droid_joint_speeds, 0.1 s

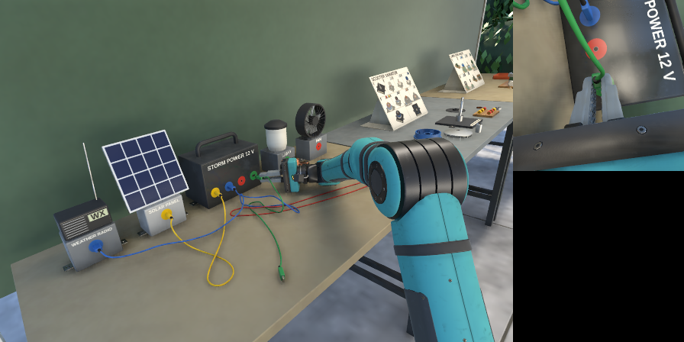R joints 55 30 86 93 76 -24, 760 -616 52, 93 37 -7, 8 -2 100, 9. Camera 216 217 500, 52 -76 -39, -84 -53 -9

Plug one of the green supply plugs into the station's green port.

[-0.02, 0.03, -0.06, 0.00, -0.02, 0.02, 0.96]
